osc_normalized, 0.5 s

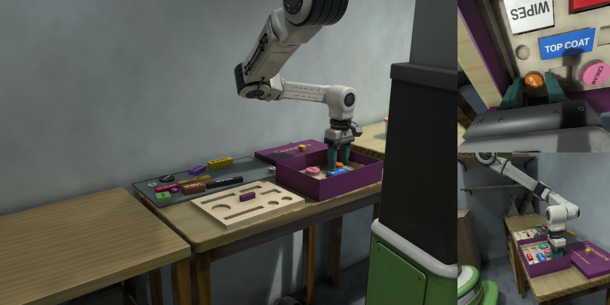R 647 -310 29, 0 0 -100, -21 98 0, 46. Base. Camera -523 523 535, 89 -33 -31, -36 -93 -2

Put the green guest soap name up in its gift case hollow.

[0.002, 0.006, 0.124, -0.001, 0.005, -0.002, 0.01, 0.000, 0.000, 0.000]
